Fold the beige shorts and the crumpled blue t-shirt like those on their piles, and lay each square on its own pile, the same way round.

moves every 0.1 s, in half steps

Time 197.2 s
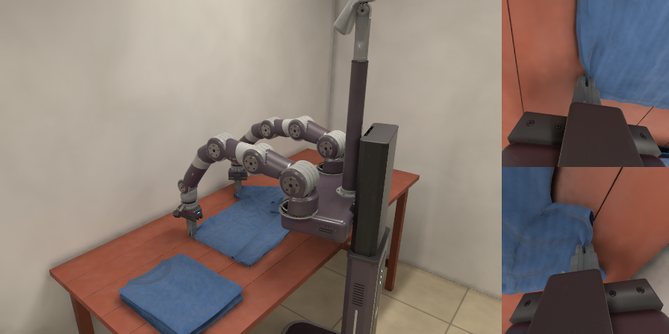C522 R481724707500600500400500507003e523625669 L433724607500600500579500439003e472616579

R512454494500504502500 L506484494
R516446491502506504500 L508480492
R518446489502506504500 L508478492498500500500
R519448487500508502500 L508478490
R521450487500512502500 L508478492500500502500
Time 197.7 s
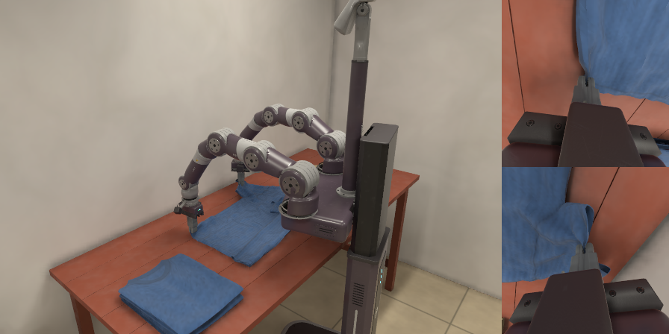C522 R485711705497600502401496513003e526609667 L434719605500600499579500439003e473610578

R523454487502514502500 L510482490502500504500
R527454483502514502500 L511482488
R529456481500516504500 L511482486502500502500
R531460479500516504500 L513484487502500504500
R533464477502516502500 L515484487502500504500
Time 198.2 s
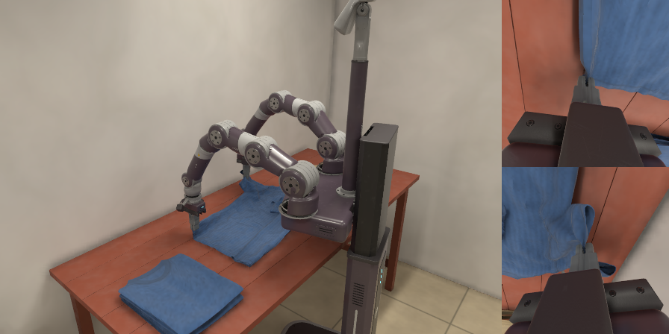C522 R492699701493600504404492527003e532593663 L437714602497600501579503439003e475603576

R537468474500520502500 L515486485504500504500
R539472472500520504500 L515488483504500504500
R539476472500520506500 L517488483504500504500
R541478470500522504500 L519488483502500504500
R543480470500522504500 L519490483502500504500
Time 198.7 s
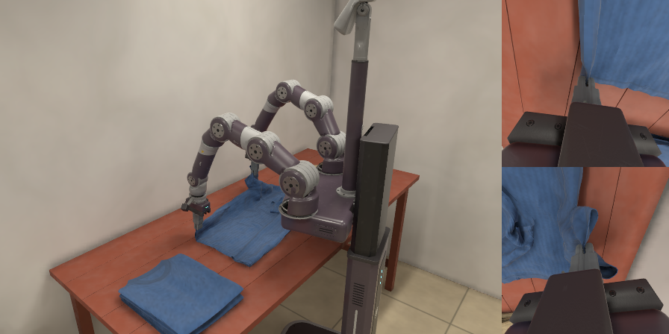C522 R502692693490599507412488545003e540581657 L441711598493600505579509439003e477596574

R541484470500520504500 L517490485504500504500
R543488468500520504500 L517492483504500504500
R543492468500522504500e519472485 L519496483504500506500e504494496
R543496466500522504500 L519498483504500506500e506488494
R543502466502520504500 L519500483504500506500e504490494
